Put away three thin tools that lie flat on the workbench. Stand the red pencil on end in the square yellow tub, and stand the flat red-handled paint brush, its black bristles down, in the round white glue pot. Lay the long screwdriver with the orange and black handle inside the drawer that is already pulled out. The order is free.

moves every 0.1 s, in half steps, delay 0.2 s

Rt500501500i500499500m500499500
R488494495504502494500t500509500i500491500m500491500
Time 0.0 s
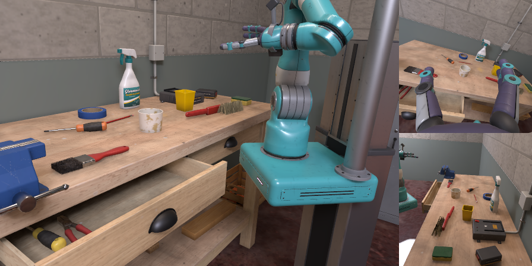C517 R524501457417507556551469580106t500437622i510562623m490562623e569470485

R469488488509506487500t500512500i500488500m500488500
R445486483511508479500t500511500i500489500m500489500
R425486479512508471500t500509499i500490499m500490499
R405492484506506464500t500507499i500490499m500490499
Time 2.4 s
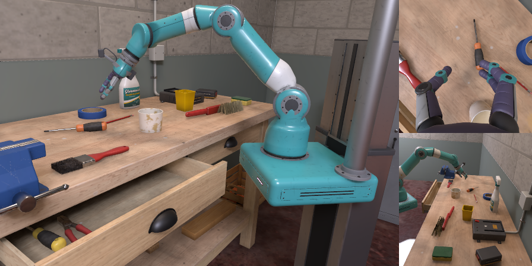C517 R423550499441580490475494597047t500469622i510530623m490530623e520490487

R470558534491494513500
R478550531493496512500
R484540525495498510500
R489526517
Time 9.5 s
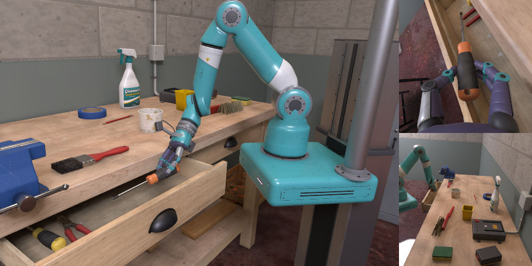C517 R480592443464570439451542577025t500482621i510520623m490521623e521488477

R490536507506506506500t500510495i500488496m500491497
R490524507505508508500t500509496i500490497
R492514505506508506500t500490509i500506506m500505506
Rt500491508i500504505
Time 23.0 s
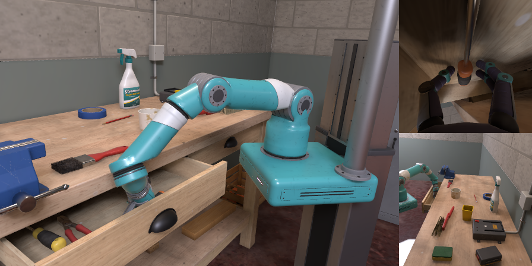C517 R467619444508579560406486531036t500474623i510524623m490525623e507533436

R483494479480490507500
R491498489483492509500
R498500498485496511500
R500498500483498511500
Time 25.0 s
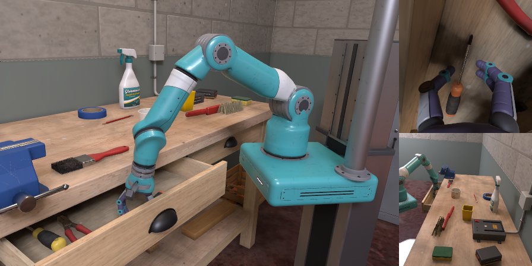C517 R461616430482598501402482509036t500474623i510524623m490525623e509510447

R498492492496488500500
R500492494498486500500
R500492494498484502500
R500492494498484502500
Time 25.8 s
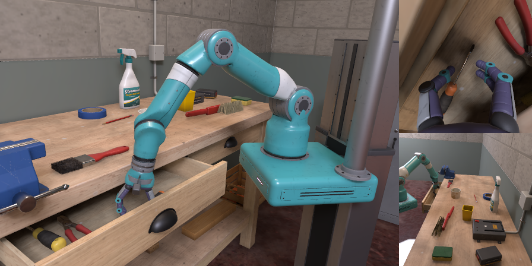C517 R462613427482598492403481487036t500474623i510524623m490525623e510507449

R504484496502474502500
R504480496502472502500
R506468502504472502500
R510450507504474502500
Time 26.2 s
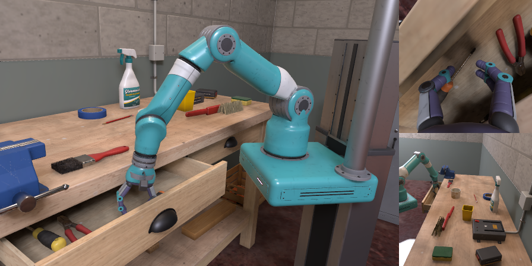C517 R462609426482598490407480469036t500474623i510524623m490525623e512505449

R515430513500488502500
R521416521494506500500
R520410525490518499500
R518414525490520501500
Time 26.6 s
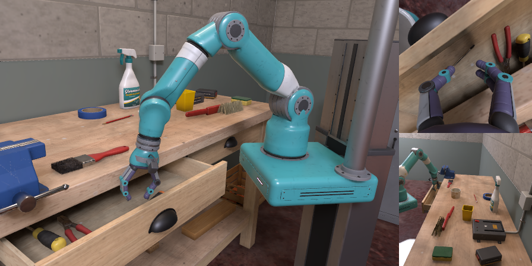C517 R465597428482598488412478457036t500474623i510524623m490525623e517497452

R517424523492518502500
R513432521494516504500
R507454514498510502500
R504482506500504500500
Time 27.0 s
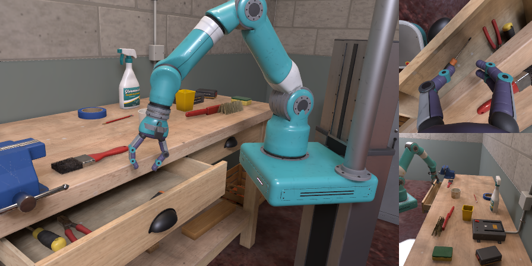C517 R469579433478596484408474471036t500475623i510524623m490525623e528484459

hold
R500500500
hold
Rt500497501i500503501m500503501
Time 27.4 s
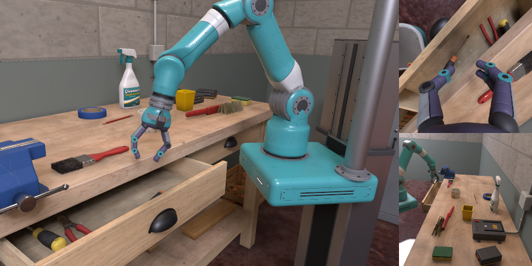C517 R470575435477596484407474475036t500475623i510524623m490525623e532481461

Rt500487503i500513503m500512503
Rt500476503i500526503m500525503
Rt500468499i500529500m500533499
Ri500527497m500525498
Rt500484496m500517496
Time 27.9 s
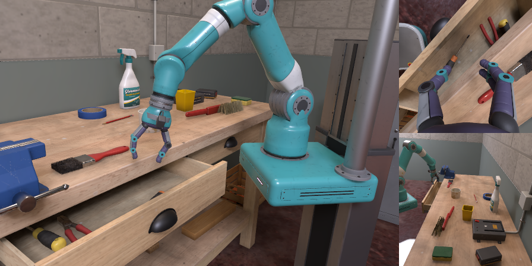C517 R470575435477596484407474475057t500464625i510536626m490535626e532481461

Rt500492498m500508498
hold
hold
R496498504m500499500
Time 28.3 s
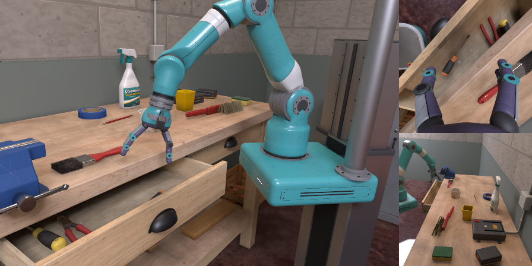C517 R470575435477596484407474475106t500439623i510561624m490561624e532481461

R483492521500504502500t500509500i500491500m500490500
R467486542500510504500t500512500i500489500m500488500
R454480563502516504500i500490499m500489499
R447476577504518506500t500509499i500491499m500490499
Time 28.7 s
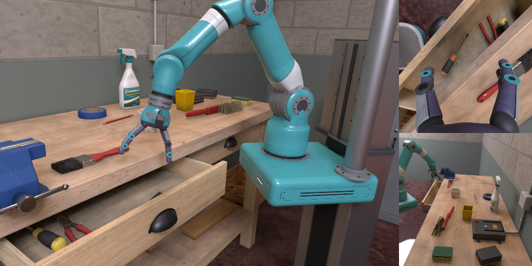C517 R468574436476596485407473476106t500438623i510560624m490560624e532481462

R443476587504520508500t500507499i500490498m500489497
R438478594504522508500t500506500i500489495m500488493
R436482598504522508500t500506498i500488490m500486488
R436484598504522508500t500507495i500487487m500488488
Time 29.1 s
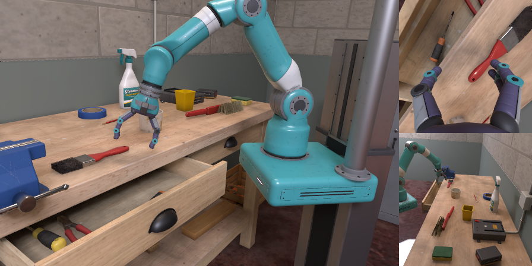C517 R457569452470595489406469487080t500452622i510547623m490545623e529482468

R440486600504522508500t500508493i500489490m500489492
R442490603505522508500t500508491i500489495m500490497
R444492603505522508500t500512490i500490498m500490499
R445494605504522508500i500488499m500488499
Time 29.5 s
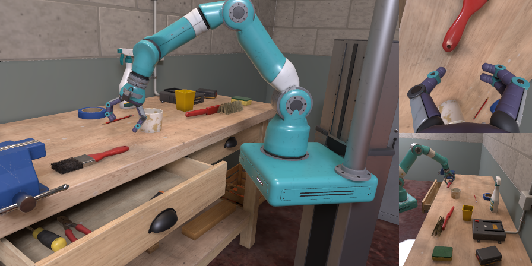C517 R443565474464593496407464502055t500460618i510530611m490529610e523486475

R449496609504522508500t500507496i500488500m500489500
R455498609504522508500t500505499i500495500m500495500
R459502610504522508500t500505500i500495500m500496500
R465506612506522506500t500509500
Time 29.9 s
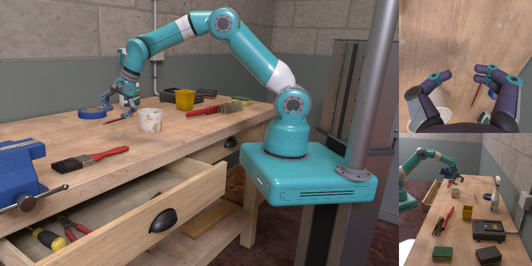C517 R431564498460591505410459516032t500472609i510518609m490517609e516493484

R473514609506522506500i500497500
R480520601504520506500t500506500
R484526589504516506500t500505499
R489530579504514504500t500505500
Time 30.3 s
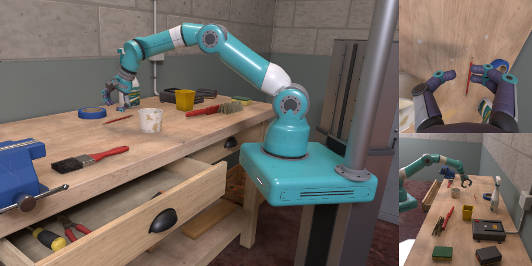C517 R424565522457589514416455530020t500479609i510514609m490513609e510504494

R494528568502512504500t500501499i500499499m500499499
R496528558502512504500t500504498i500496498m500496498
R499524546504510502500t500501499i500499499m500499499
R502520536502506502500t500504498i500497499m500497499
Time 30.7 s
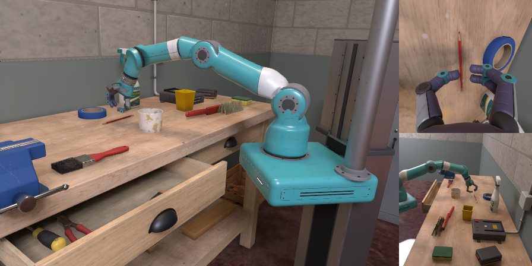C517 R421571540456588520421452538014t500484608i510513609m490513609e506516502

R501512520t500501501i500502501m500502501
hold
hold
Rm500501501
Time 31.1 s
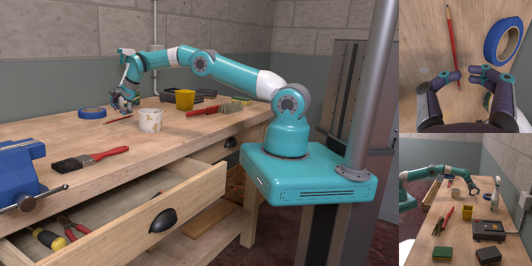C517 R421575548456587523424450542009t500487607i510510608m490511608e505522506

Rt500499507i500491502m500490502
Rt500511507i500490503m500490503
Rt500516500i500490502m500490502
Rt500523488i500491502m500491502
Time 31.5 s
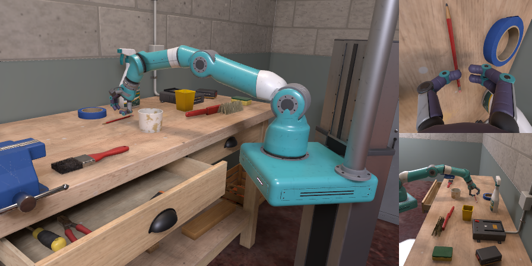C517 R421575548456587523424450541009t500486611i510509610m490509610e505522506

Rt500523482i500495503m500495503
Rt500522481i500497504m500497504
Rt500521479i500499504m500499504
Rt500516481i500501504m500500504
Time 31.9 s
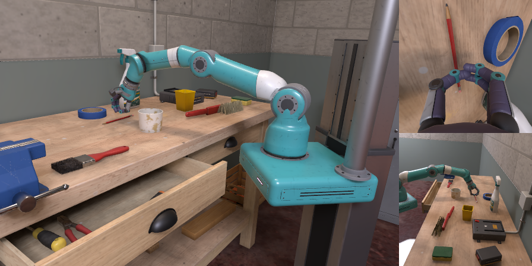C517 R421575548456587523424450541000t500503610i510504615m490504615e505522506

Rt500510487i500502504m500502504
Ri500502504m500502504
hold
hold
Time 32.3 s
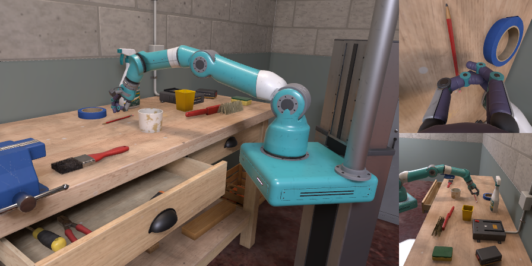C517 R421575548456587523424450541000t500518597i510509621m490509621e505522506

R502510504502500500500t500504492
R504522506t500503491
R504524504
R502520502
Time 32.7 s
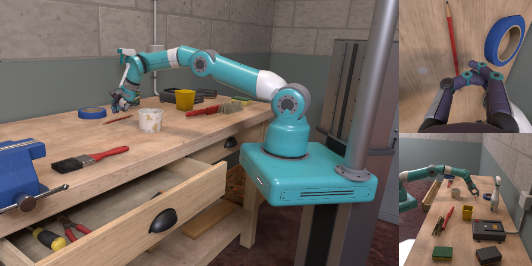C517 R422577548456586524424450541000t500520595i510512624m490512624e505522506

R500516502t500503493
R502512500
R508506496498500496500
R515500491496500492500t500503495
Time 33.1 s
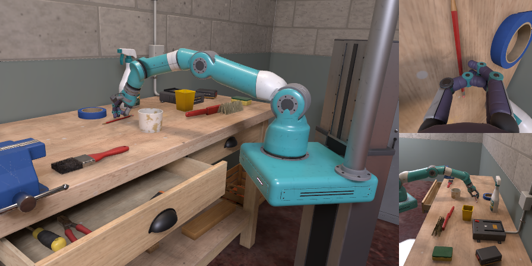C517 R422581549456587524424450541000t500520592i510511624m490511624e505523506

R523498487493500488500
R531498484491498483500t500503496
R539498480489500479500
R541496479487500477500
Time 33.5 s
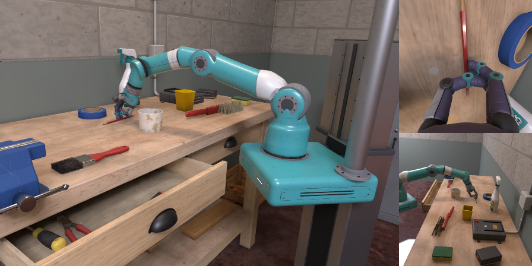C517 R426581547462590521420457543000t500521592i510511624m490511624e506521506

R541496479487500477500
R539498480489500479500
R535500482493500488500
R529500484496500494500
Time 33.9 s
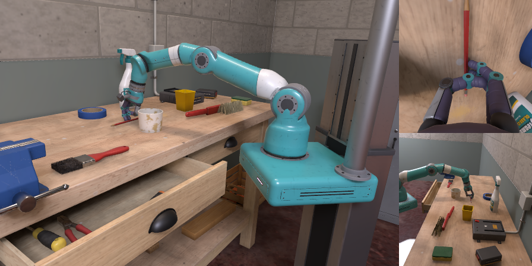C517 R435581542477597513415474546000t500521592i510511624m490511624e507519506

R525500487
R521500489
R517500491
R512496493
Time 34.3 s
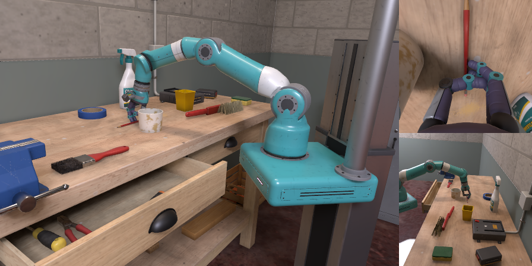C517 R441581539481598510414479546000t500522591i510511624m490511624e509512505

R504486498
R498476502
R496470502
R496472502
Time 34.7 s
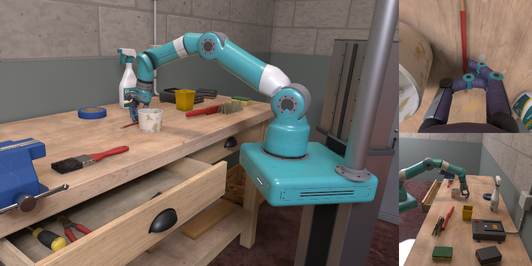C517 R443579538482598510414479546000t500522591i510511624m490511624e511508504

R498484502
R500496500
hold
hold
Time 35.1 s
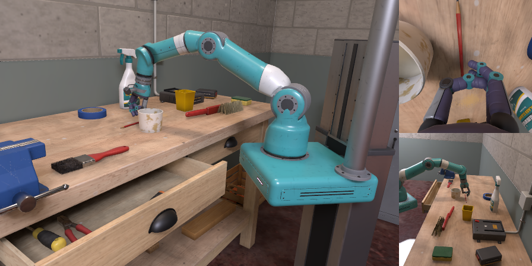C517 R443574538482598510414479546000t500522590i510511624m490511624e511508504

hold
hold
R487480513504498506500t500494505i500509500m500509500
R472458524509498513500t500473516i500520488m500520488
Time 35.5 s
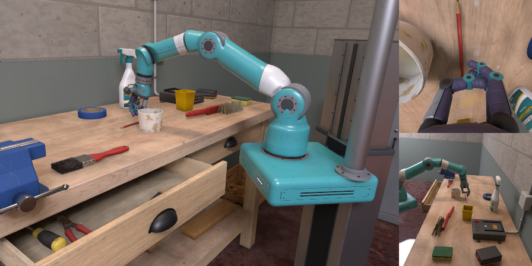C517 R443574538482598510414479546000t500522590i510511624m490511624e511507504

R461442522511500517500t500461518i500519485m500519485
R449434509513502519500i500514487m500514487
R444450468507502514500i500501493m500501493
R446476429502504508500i500493498m500493498
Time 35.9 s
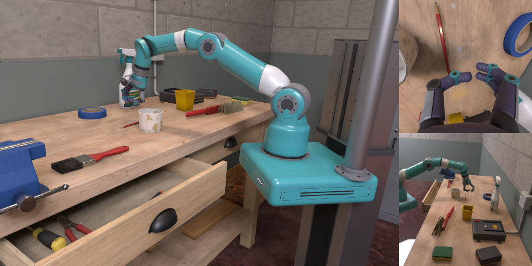C517 R436564542472595516416468544015t500496605i510526613m490526613e511508504

R461500415496506500500i500490500m500490500
R481518421493506492500t500504498i500498499m500498499
R505534444491504485500t500500501i500497500m500498500
R524546469491502481500t500499500i500497499m500497499
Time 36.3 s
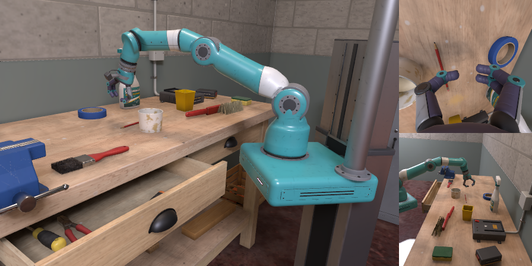C517 R426561528470594517419465547024t500483608i510521609m490521609e506512498

R531542486493500482500t500505497i500490497m500490497
R531538492495500482500t500513491i500485493m500485493
R520532497499500488500t500498500i500500501m500500501
R510530499498500494500t500502500i500497500m500497500
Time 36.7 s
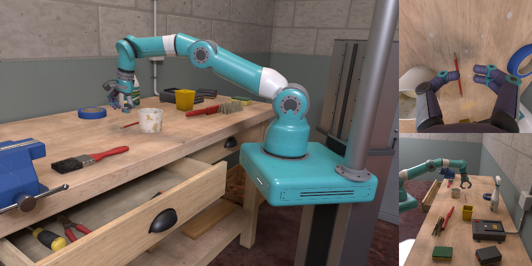C517 R431569521482598513416478550016t500486606i510516608m490516608e504514495

R504528500t500491505i500506504m500505504
R502528502t500495503i500503502
R500526502m500503502
R498522502
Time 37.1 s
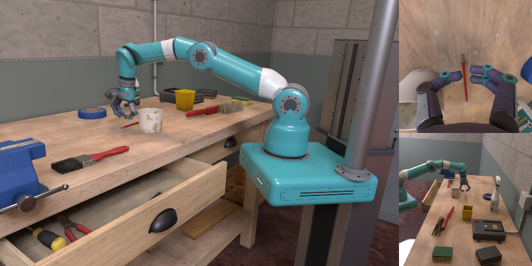C517 R433576521487598512415483550013t500487606i510514608m490514608e504515495

R498520500
R498518500
R500518500
R500516502
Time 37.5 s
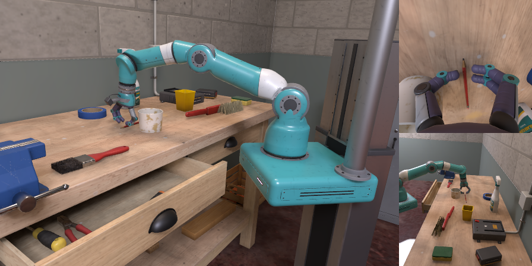C517 R433581521487598512415483550018t500483608i510516609m490516609e503517495

R500514502
R498512502
R498508500
hold
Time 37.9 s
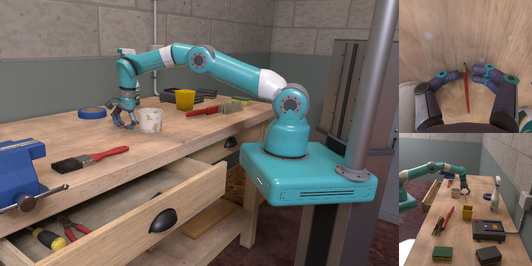C517 R433584522487598512415483550018t500483607i510516609m490516609e503518496

Rt500499502
hold
Rt500503502i500496500m500496500
Rt500504502i500495500m500495500
Rt500504501m500495500
R498506502t500503501i500495500m500495500
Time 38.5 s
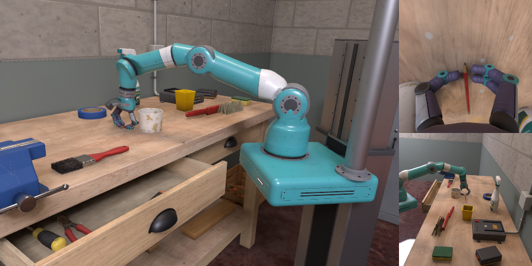C517 R433584522487598512415483550015t500485607i510515609m490515609e503519496

Rt500503501i500495500m500495500
Ri500495500m500495500
Rt500503501i500495500m500495500
Rt500503501i500495500m500495500
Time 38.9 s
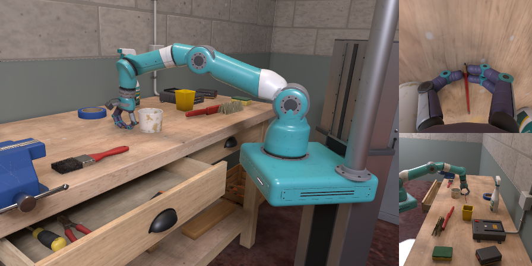C517 R433584522487598512415483550006t500489607i510509609m490509609e503518496

Rt500499500i500499499m500499499
Rt500501499i500499498m500498498
R498504500
R498498500t500503499i500497499m500496498
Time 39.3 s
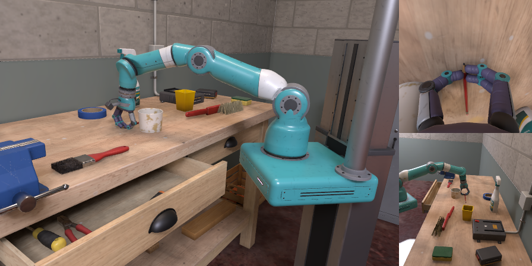C517 R433584522487598512415483550002t500490607i510506609m490507610e503518496

R500488500m500497499
R500476500
R500468500t500504498m500497499
R500462498t500505498
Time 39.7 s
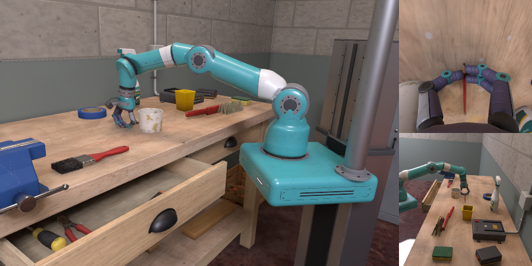C517 R433583522487598512415483550002t500490608i510506609m490506609e503518496

R502460498t500506497i500496498m500496498
R502472500
Rt500507496i500495497m500495497
hold
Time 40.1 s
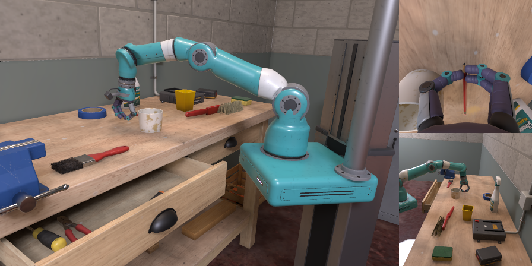C517 R433575521487598512415482550001t500490608i510506609m490506609e503516495

Rt500508495i500494497m500494497
R498496502500500502500
R489478515497504510500t500508494i500493496m500493496
R482458533493510520500
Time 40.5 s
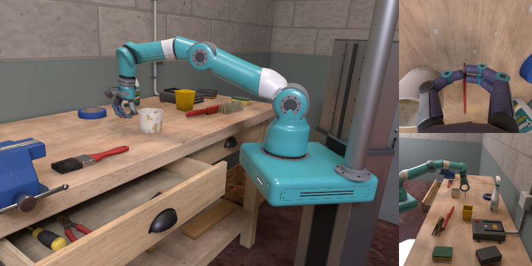C517 R433574522487598512415483550001t500491608i510506609m490506609e504516495

R481438551488514529500t500509494i500492496
R484424563486518535500t500510493m500492496
R497416574484520537500
R511414583480520537500
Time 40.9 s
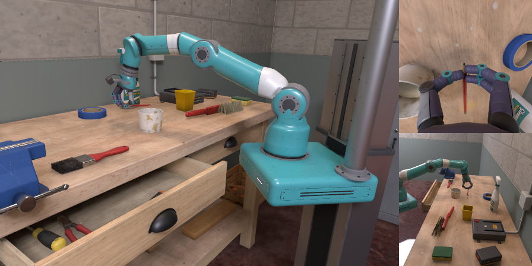C517 R429564530471595507423472558001t500491608i510506609m490506609e506514500

R527418588476518535500
R539424589474518534500
R549428587476520533500
R555430588478520533500
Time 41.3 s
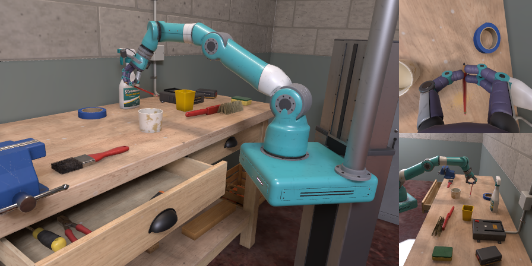C517 R433545548447585498442465573000t500491608i510505609m490505609e515508510

R557434586482522533500
R559436586484522533500
R565438584482522533500
R567442584482522535500
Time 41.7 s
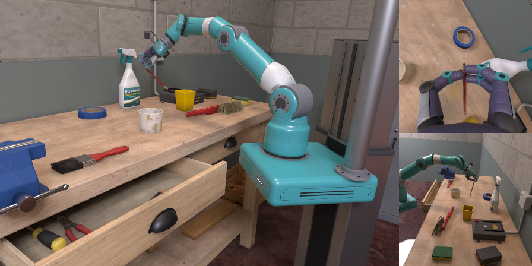C517 R444530567427568496463466587000t500491608i510505609m490505609e527502519

R567450582482522537500
R567462578480522539500
R564476574480520537500
R556490568482520533500
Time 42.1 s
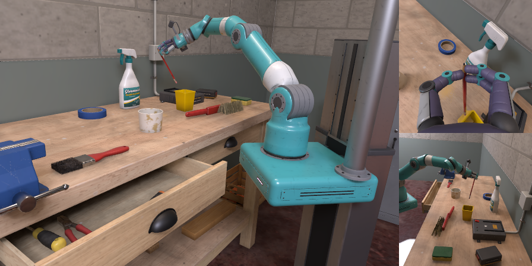C517 R459518585411546501487472595000t500491608i510505609m490505609e539500526

R546504559484518529500
R541512551485518523500
R533516542487516517500
R524514532491512513500
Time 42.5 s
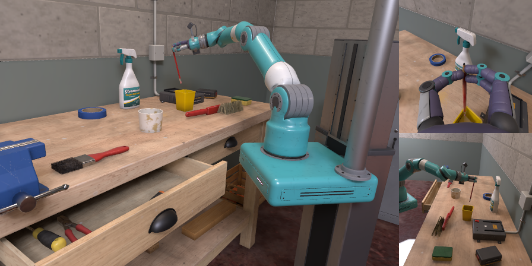C517 R470516599404525510506485599000t500491608i510505609m490505609e547501532

R513508519496506508500
R504504506
hold
Rt500511491m500493496
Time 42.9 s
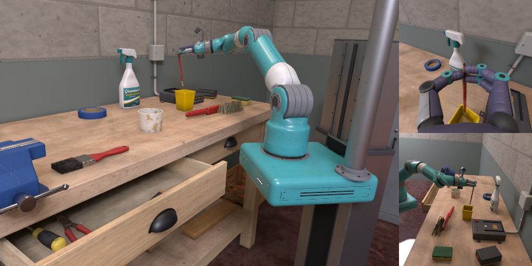C517 R475518605403518515514492599000t500491608i510505609m490505609e550503534

hold
hold
R500516498
R498532496
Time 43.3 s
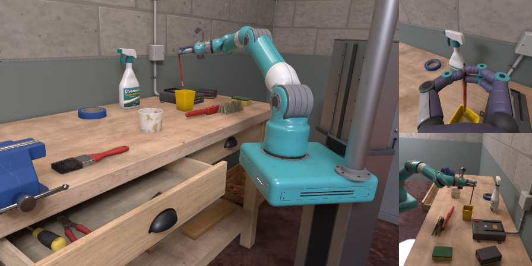C517 R475518605403518515514492599000t500491608i510505609m490505609e550503534

R496546496
R492556498
R492560500498500500500
R492558500
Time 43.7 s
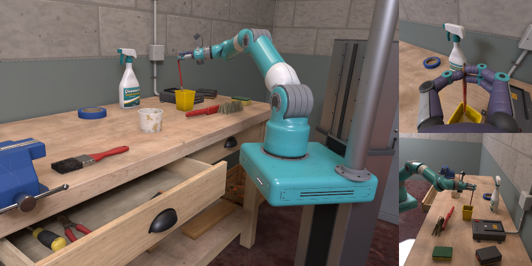C517 R474526604403518516514492599000t500491608i510505609m490505609e550504534

R492552500
R492546500
R494536500500502500500
R496530500
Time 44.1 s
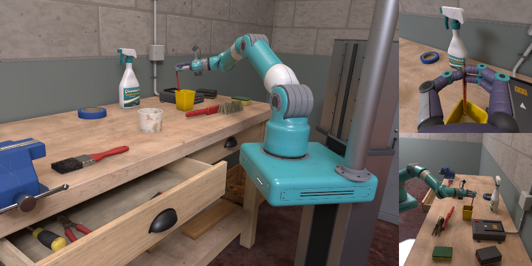C517 R472538604403518515514493599000t500491608i510505609m490505609e548508536

R498524500
R498518500
R498510500
hold
